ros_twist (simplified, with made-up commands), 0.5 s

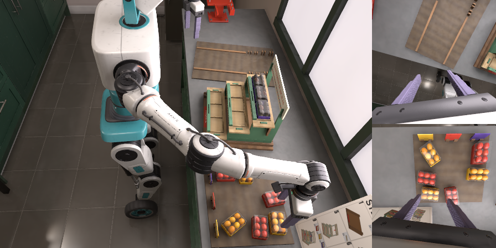R 520 -566 927, 0 0 -100, 23 97 0, 86. L 330 349 1030, 0 0 -100, 34 -94 0, 86. Base. Camera 117 -841 1816, 11 60 -79, 99 -13 4

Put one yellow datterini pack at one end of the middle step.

right_twist: {linear: {x: -0.002, y: -0.026, z: -0.018}, angular: {x: 0.01, y: 0.00, z: 0.06}}
right_gripper: {position: 0.086}
left_twist: {linear: {x: 0.000, y: 0.000, z: 0.000}, angular: {x: 0.00, y: 0.00, z: 0.00}}
left_gripper: {position: 0.086}
cmd_vel: {linear: {x: 0.000, y: 0.000}, angular: {z: 0.000}}
